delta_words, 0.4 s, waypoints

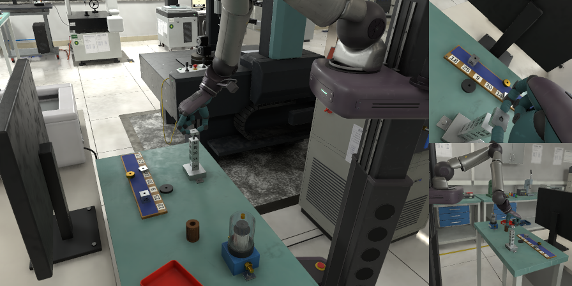R -62 457 916, -1 100 0, -90 -1 -44, 11, tips 18 28 107, 18 64 108, 6 45 63, -10 43 56, -22 42 51. Base. Camera 1455, 1 47 88, 100 -1 0

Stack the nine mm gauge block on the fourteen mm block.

R down 15 tipaway 1 tipleft 2 close 11t499508496i502491495m500500500r500499500l501499500 B499500500
